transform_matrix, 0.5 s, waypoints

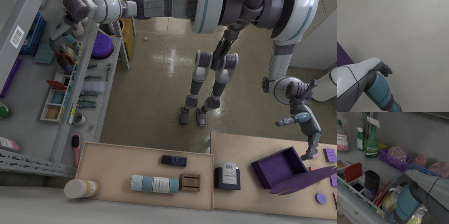R 119 -858 178, 23 4 -97, 15 -99 -1, 63, tips 21 15 153, 30 99 155, 5 99 155. L 570 136 379, 61 -78 15, -79 -61 4, 119, tips 21 13 152, 30 -130 154, 6 -130 154. Base. Camera 760 -348 1045, -37 4 -93, -5 100 6
right matrix: 0.961 0.149 0.234 0.119 0.143 -0.989 0.042 -0.858 0.237 -0.007 -0.971 0.178; gripper: 0.063; thumb: 0.021 0.015 0.153; index: 0.030 0.099 0.155; middle: 0.005 0.099 0.155
left matrix: -0.060 -0.788 0.612 0.570 0.139 -0.614 -0.777 0.136 0.988 0.039 0.147 0.379; gripper: 0.119; thumb: 0.021 0.013 0.152; index: 0.030 -0.130 0.154; middle: 0.006 -0.130 0.154
base: 0.000 0.000 0.000

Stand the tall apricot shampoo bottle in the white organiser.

right matrix: 0.961 0.149 0.233 0.113 0.143 -0.989 0.042 -0.858 0.237 -0.007 -0.971 0.193; gripper: 0.067; thumb: 0.022 0.014 0.153; index: 0.029 0.101 0.155; middle: 0.005 0.102 0.155
